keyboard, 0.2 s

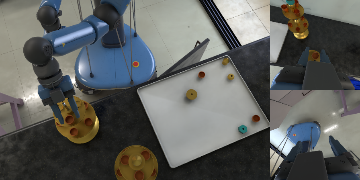R -344 1063 646, 0 100 0, -100 0 -8, 94. L -205 780 221, 24 77 -59, -92 0 -38, 40. Base. Camera 1062, 0 93 37, 100 0 0

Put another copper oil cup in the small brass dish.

L> d34 r15 w8
